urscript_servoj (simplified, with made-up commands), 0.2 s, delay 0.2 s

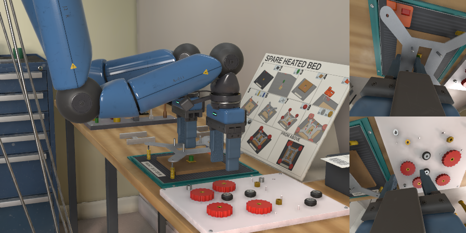R joints 9 2 108 0 -110 -9, 437 -271 66, 0 0 -100, 0 -100 0, 64. L joints -32 14 89 0 -103 32, 455 -19 49, 0 0 -100, -1 -100 0, 38. Torso joints 727. Base. Camera -97 -1289 405, 37 91 -20, 93 -38 0
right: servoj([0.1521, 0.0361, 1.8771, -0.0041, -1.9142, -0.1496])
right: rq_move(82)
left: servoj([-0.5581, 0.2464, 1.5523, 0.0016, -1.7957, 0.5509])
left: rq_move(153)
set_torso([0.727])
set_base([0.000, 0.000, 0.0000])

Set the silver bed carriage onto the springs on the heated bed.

right: servoj([0.1520, 0.0349, 1.8790, -0.0042, -1.9143, -0.1496])
left: servoj([-0.5605, 0.2350, 1.5184, 0.0042, -1.7492, 0.5530])
left: rq_move(255)
set_base([0.000, 0.000, 0.0001])
